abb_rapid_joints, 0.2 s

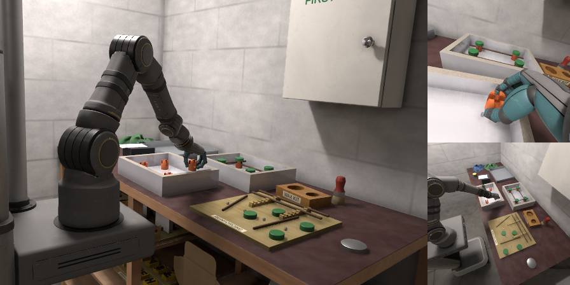R joints -27 26 5 109 89 -15 -34, 529 258 898, 18 46 -87, 93 -36 0, 24, tips 13 20 105, 18 56 106, 3 56 106. Torso joints 512. Camera -231 -779 1199, 63 76 -17, 78 -63 6
MoveAbsJ [-26.8,26.2,4.6,109.4,88.8,-15.2,-33.6], vmax, fine, tool0;
g_MoveTo 23.9;
Set_thumb [13.2,19.5,104.5];
Set_index [17.9,55.6,105.5];
Set_middle [3.1,56.4,105.5];
Set_torso [511.9];

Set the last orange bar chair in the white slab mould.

MoveAbsJ [-26.9,26.9,5.0,108.5,91.1,-15.7,-35.9], vmax, fine, tool0;
g_MoveTo 8.5;
Set_thumb [13.8,28.7,103.1];
Set_index [17.5,49.5,103.7];
Set_middle [3.3,53.3,104.6];
